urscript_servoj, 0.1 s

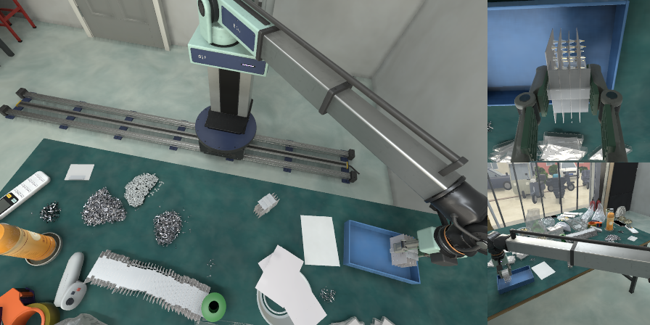R joints -43 92 279 288 0 -92 47, 795 705 77, 0 0 -100, 7 100 0, 35. Torso joints 530. Base. Camera 982 234 693, -50 -4 -86, -19 98 7
servoj([-0.7585, 1.6049, 0.279, 0.288, -0.0015, -1.6090, 0.8263])
rq_move(163)
set_torso([0.530])
set_base([0.000, 0.000, 0.0000])

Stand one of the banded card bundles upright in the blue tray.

servoj([-0.7586, 1.5814, 0.278, 0.288, -0.0014, -1.5844, 0.8266])
rq_move(196)
